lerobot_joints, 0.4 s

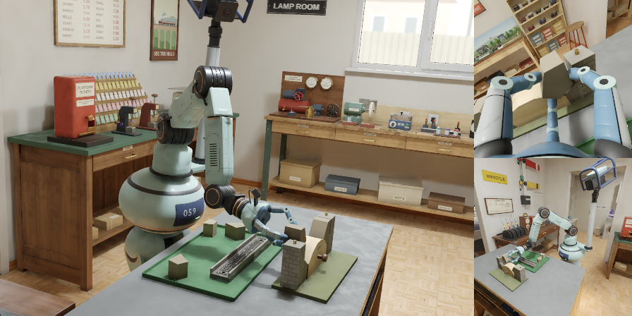R joints 24 48 112 149 65 -27, 640 -171 121, 98 7 -21, -13 -61 -78, 48, tips 0 -27 145, 31 16 146, -30 16 146. Torso joints 310. Base. Camera 1341 -1247 615, -63 75 -22, 76 65 6
{"j1.pos": 24.2, "j2.pos": 47.8, "j3.pos": 112.1, "j4.pos": 149.2, "j5.pos": 65.5, "j6.pos": -27.1, "grip.pos": 34, "thumb_x.pos": 0.0, "thumb_y.pos": -27.2, "thumb_z.pos": 144.6, "index_x.pos": 30.8, "index_y.pos": 16.4, "index_z.pos": 146.3, "middle_x.pos": -29.9, "middle_y.pos": 16.0, "middle_z.pos": 145.8, "t1.pos": 310.5, "forward.pos": 0.0, "left.pos": 0.0, "turn_left.pos": 0.0}

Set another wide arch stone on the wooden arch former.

{"j1.pos": 25.2, "j2.pos": 52.3, "j3.pos": 108.7, "j4.pos": 147.8, "j5.pos": 67.8, "j6.pos": -25.1, "grip.pos": 23, "thumb_x.pos": 0.0, "thumb_y.pos": -19.8, "thumb_z.pos": 142.0, "index_x.pos": 11.6, "index_y.pos": 9.7, "index_z.pos": 140.3, "middle_x.pos": -12.8, "middle_y.pos": 9.5, "middle_z.pos": 140.3, "t1.pos": 310.5, "forward.pos": -0.1, "left.pos": -0.2, "turn_left.pos": 0.0}
